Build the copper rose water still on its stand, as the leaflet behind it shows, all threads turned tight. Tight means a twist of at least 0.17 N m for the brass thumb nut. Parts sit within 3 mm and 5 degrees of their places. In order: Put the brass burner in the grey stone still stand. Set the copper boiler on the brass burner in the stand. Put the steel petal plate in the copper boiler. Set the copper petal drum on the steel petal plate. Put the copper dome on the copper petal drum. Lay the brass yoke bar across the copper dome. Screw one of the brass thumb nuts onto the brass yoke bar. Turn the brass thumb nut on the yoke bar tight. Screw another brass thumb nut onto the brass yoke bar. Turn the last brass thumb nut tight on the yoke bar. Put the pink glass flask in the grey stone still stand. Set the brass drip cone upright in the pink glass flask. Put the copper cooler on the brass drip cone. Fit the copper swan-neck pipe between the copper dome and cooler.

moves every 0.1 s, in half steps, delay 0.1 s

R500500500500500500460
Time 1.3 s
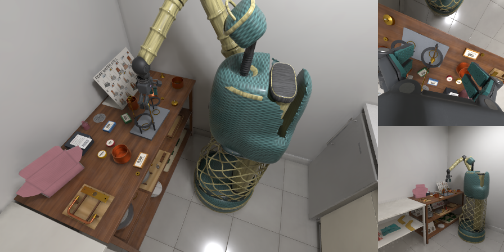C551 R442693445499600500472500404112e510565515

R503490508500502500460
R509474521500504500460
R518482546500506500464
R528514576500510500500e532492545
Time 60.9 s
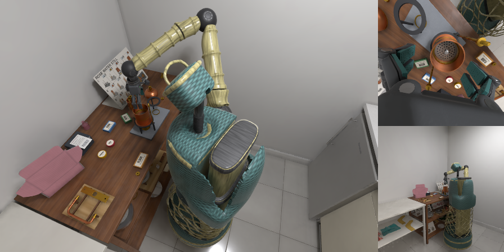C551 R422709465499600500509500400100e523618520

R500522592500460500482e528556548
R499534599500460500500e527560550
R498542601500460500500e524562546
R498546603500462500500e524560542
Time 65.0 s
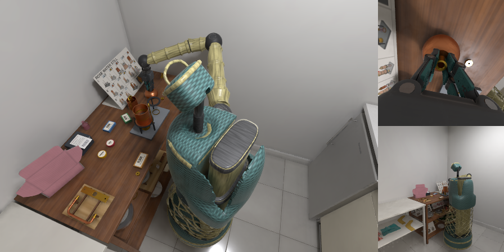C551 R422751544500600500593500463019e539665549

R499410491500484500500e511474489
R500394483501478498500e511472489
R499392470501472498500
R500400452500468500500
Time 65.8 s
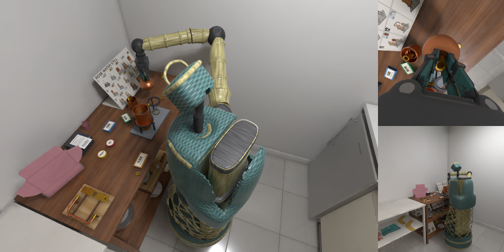C551 R422713527499600500600501502019e541652544

R499442405500462500500
R500442403500462500500
R500440403499462497500e476470484
R499442405498462499500e474474485
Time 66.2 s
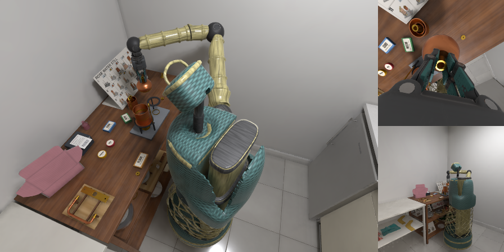C551 R422701507500600500595500530019e538645540

R499444407500460500500e473470481
R501442406500460500500e470466477
R500440403498462499500e467466476
R499444405498462499500e465466475
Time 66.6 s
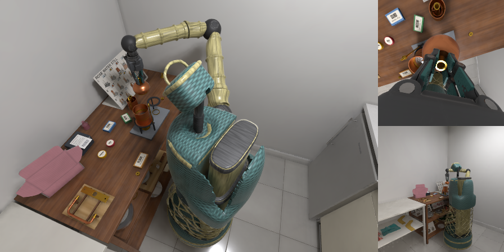C551 R422688487500600501583500557019e532638536

R500450409498462499500e463470474
R499458411500462500500e462474476
R500482418500462500500
R500512431498462499500
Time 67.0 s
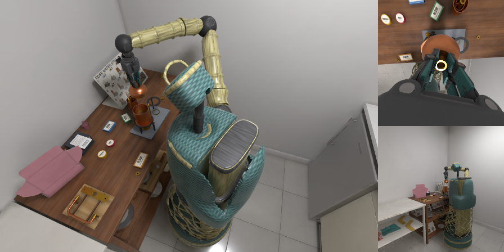C551 R422678467500600501563500578019e525631531

R500550452498466499500
R499578471498470499500
R499576487498478499500e477534521
R500556496500488500500
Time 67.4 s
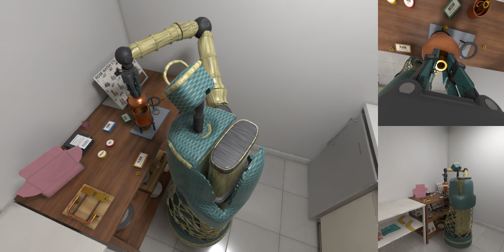C551 R422692458500600500541500591019e516635532

R501536498500494500500
R501520498500496500500
R501510498
R500506500
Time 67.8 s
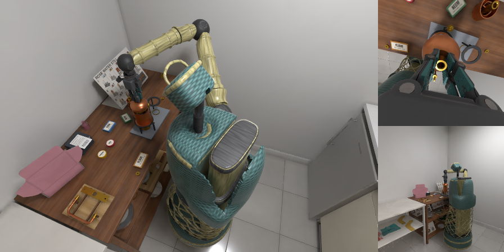C551 R422698458500600500538500592019e515637533

R500502500
hold
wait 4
R501504498
R501510498
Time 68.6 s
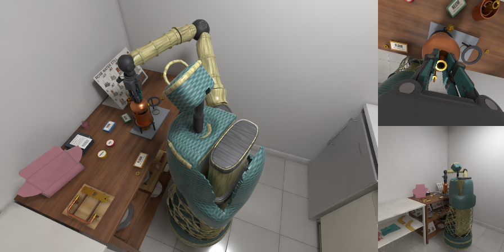C551 R422698458500600500538500592019e515637533

R501512498
R501512498
R500512500
R500514500
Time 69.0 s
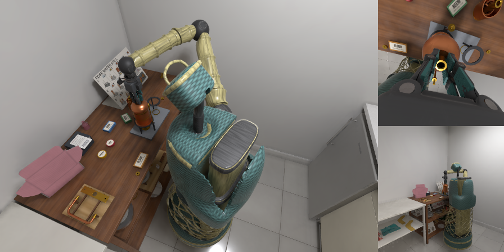C551 R422702458500600500538500592019e515638534

hold
R501502498
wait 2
R498504499500498500520
hold
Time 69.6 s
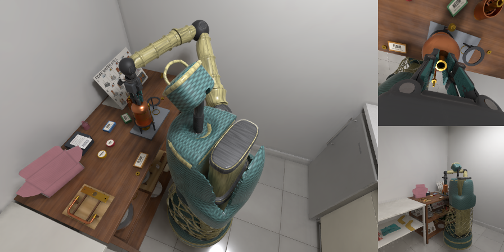C551 R422703458500600500538500592020e515639534

R500502500500500500500
hold
R501486498
R499464497e504492495
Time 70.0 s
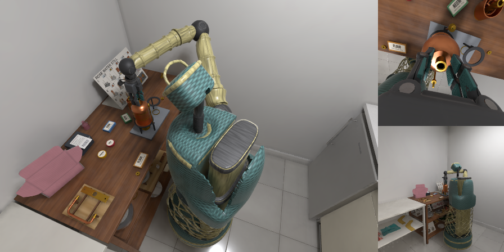C551 R422703458500600500538500592040e515638534

R499440497e507484492
R500424500e512476487
R500428500e510476487
R501448498
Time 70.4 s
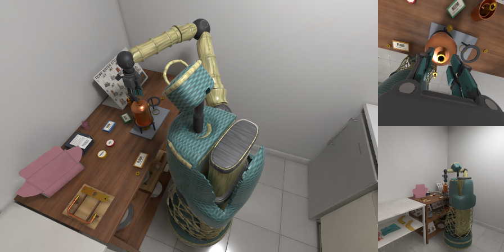C551 R422692458500600500538500592040e517635532

R498466499
R498478499
R500486500
R500492500
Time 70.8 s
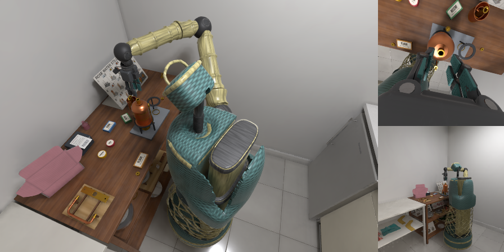C551 R422683458500600500538500592040e518632530

hold
hold
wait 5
R500498500
R500488500e499490502
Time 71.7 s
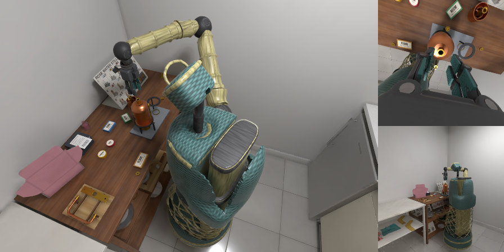C551 R422682458500600500538500592040e518632530

R498474499e499476502
R499462497e500462500
R501454498e501456498
R500446500e501452498
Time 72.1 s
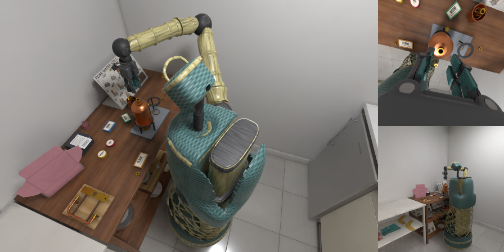C551 R422676458500600500538500592040e518625530

R500448500e501454498
R499454497e501456498
R499462497e500460500
R500462500e499460502
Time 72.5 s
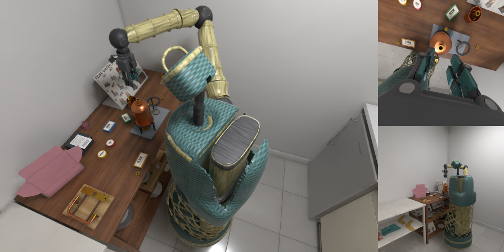C551 R422666458500600500538500592040e518617530

R500458500e500458500
R500456500e500458500
R501460498e500460500
R501460498e500460500
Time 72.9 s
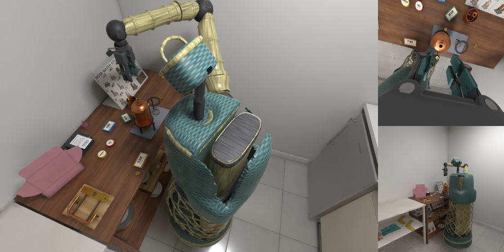C551 R422657458500600500538500592040e518608530

R500462500e500460500
R498458499e500458500
R498462499e499460502
R501472498e499464504
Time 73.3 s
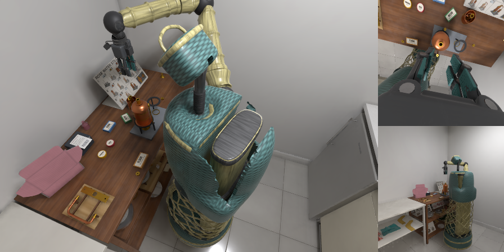C551 R422647458500600500538500592040e518597530

R501486498e499478504
hold
hold
hold
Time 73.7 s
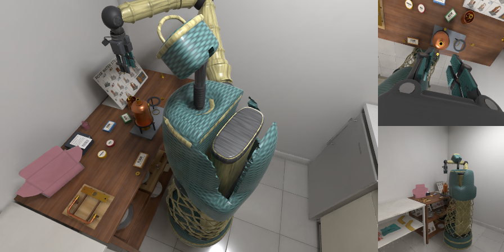C551 R422645458500600500538500592040e518595530

hold
hold
B500500505
B500500520
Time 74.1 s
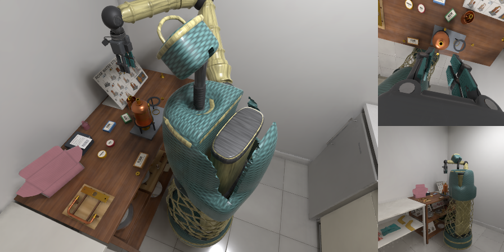C551 R422645458500600500538500593040e517595530

B500500538
R493500495 B500500552
B500500558
B500500555
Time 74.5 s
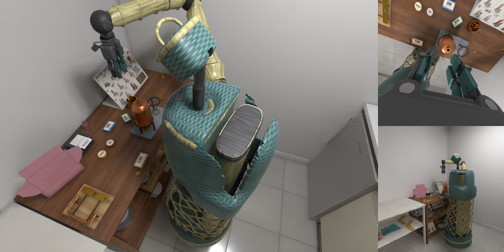C551 R411645445500600500526500596040e501595529

B500500544
B500500527
B497500511
R503498503 B487500505
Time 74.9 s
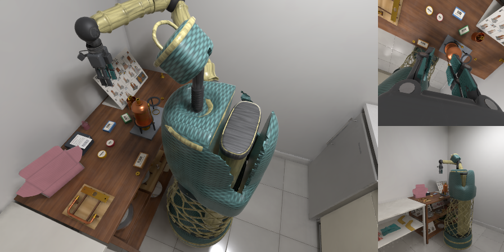C551 R404645433500600500515500599040e481594525

R506498502 B472500507
B458500511
B449499514
B445499516
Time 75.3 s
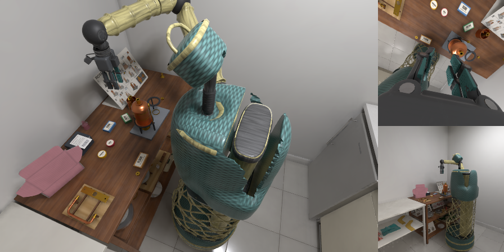C551 R418644423500600500512500599040e491595518

B445499515
B450499513
B461500510
B475500506
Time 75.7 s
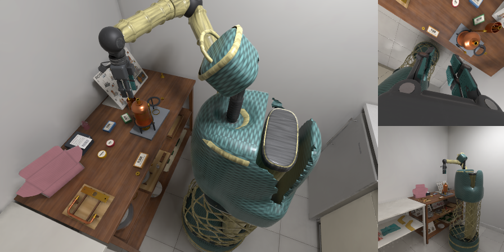C551 R435644410500600500509500600040e504595508

hold
hold
hold
hold
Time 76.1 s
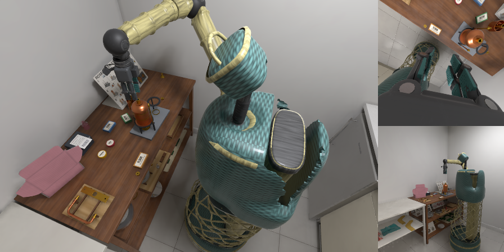C551 R436645409500600500508500600040e506595507

hold
hold
hold
hold
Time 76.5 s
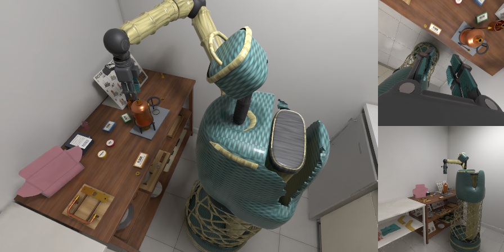C551 R437645409500600500508500600040e506595507

hold
hold
hold
hold
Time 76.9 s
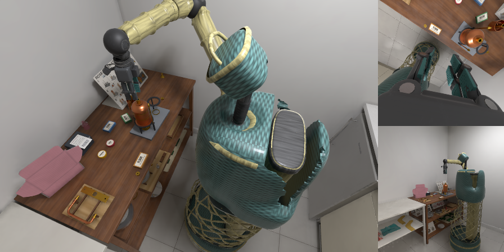C551 R437645409500600500508500600040e506595507

hold
hold
hold
R484518485500502500518
R470536468500504500500
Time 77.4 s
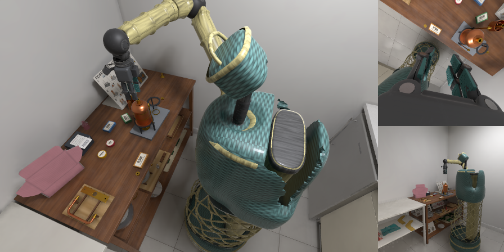C551 R436646408500600500509500600040e505595506

R452554453500506500500
R444562445500506500500
R443568443500506500500e425512455
R442570440499508502500e424516452
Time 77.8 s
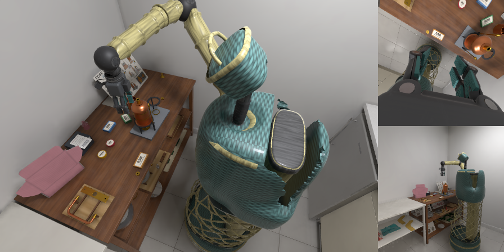C551 R426657399501600500512500599058e495595500

R441570442499508502500e428516449
R442570440499508502500e431518446
R442568440499508502500e432522445
R441568442499508502500e432524443
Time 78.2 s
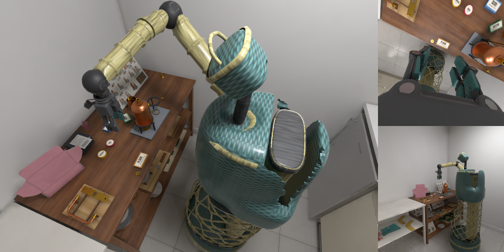C551 R413672386501600500518500598058e478598488

R439568441499506502500e433526441
R441570442499506502500e436530440
R441570442499508502500e438532439
R441568442499508502500e442534436
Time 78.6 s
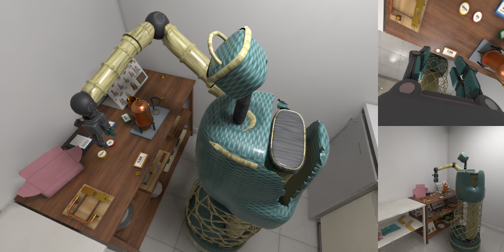C551 R399689372501600500524499597058e460606472

R441570442499508502500e444536435
R440570439499508502500e446542435
R439568441499508502500e449544434
R441570442499508502500e451546433
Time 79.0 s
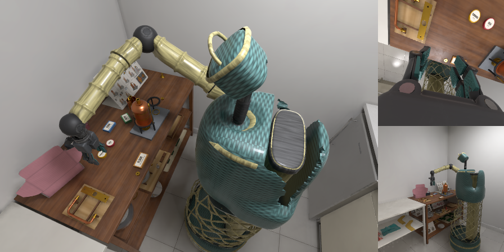C551 R386704360501600500530499595058e448615457

R443570443499506502500e454548432
R443574443499506504500e458552434
R447580449499506504500e461558437
R454584454499506502500e465560441
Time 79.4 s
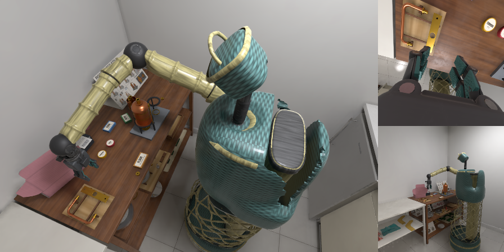C551 R375718349501600500534500594058e441623446

R461592463499506502500e470562447
R469596470e473564455
R478598478499502502500e479560466
R486594488e483558474
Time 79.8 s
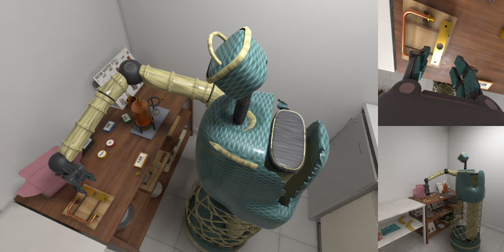C551 R367741341501600500537499593058e432640432

R492574493e489546485
R497552497499502502500e492534493
R500532500
R501520503
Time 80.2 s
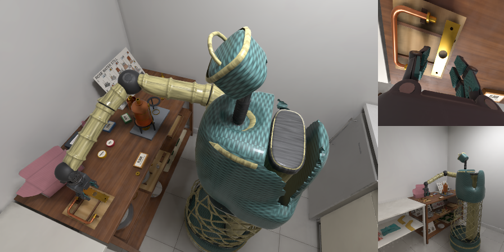C551 R366753340501600500538500593058e431647430

R499512502
R500506500
R500502500
hold
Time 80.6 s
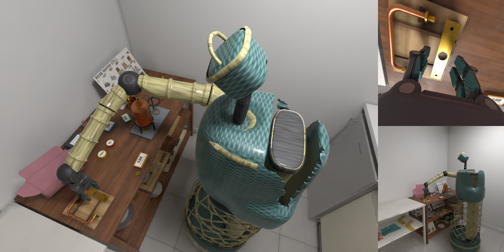C551 R366755340500600500538500593058e430649429

hold
R501518503
R502536505
R504540506
R502530505
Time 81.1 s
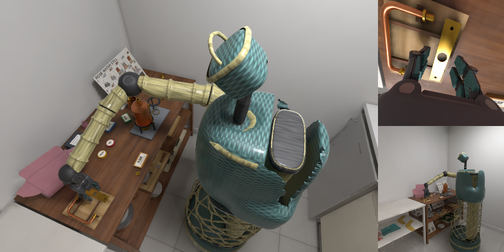C551 R366759341500600500538500593058e430651429

R501518503
R500512500
R500508500e498510499
R500506500e499508502
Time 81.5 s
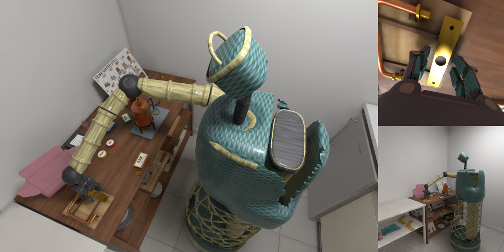C551 R366764341500600500538500592058e430654429

Re499506502
hold
hold
R501500498500500500460
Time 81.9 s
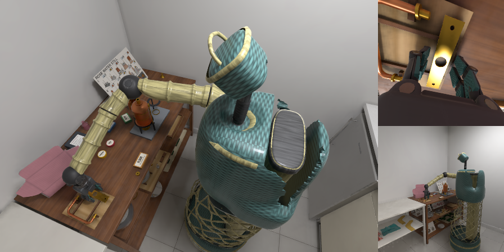C551 R366765342500600500538500593058e430655429

R500500500500500500460
R502500501500500500460
R502500501500500500463
hold
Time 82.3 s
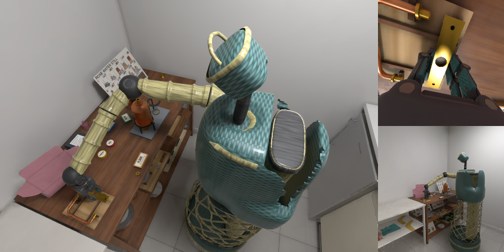C551 R366765342500600500538500593036e430655429

hold
R511484522
R521468545
R529450568e520448573
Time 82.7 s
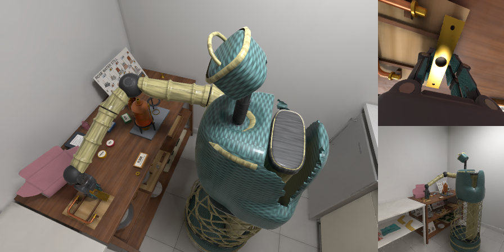C551 R368763344500600500538500592036e430653431

R537438579500500500500e527442584
R539436585e533444591
R541436585e537444586
R539438585e542446584
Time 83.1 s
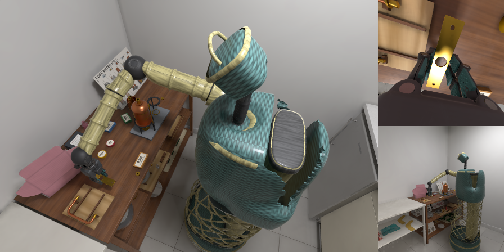C551 R377749363499600500538500593036e438638453

R539436585e546446583
R541438585e550450580
R540438587e554452580
R540438587e559458580
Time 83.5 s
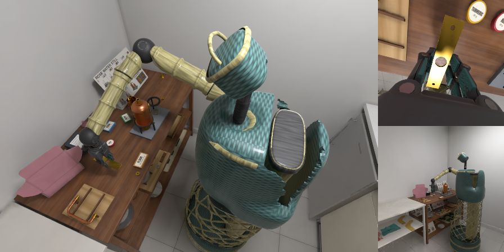C551 R386736382499600500538501593036e449627471

R539436585e562460577
R539436585e565464575
R539438585e568464572
R539438585e571466569
